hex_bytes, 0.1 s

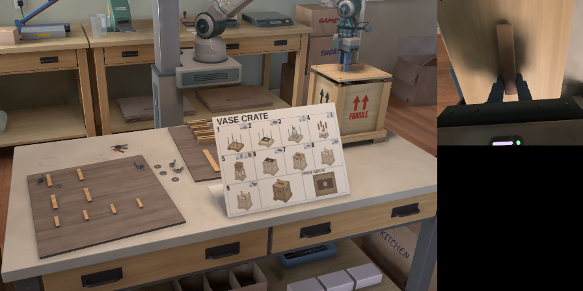R 488 485 1707, 4 100 0, 33 -1 -94, 22. Base. Camera 776, 1 44 90, 100 -1 0

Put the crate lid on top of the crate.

805808830800800800FFF800800800
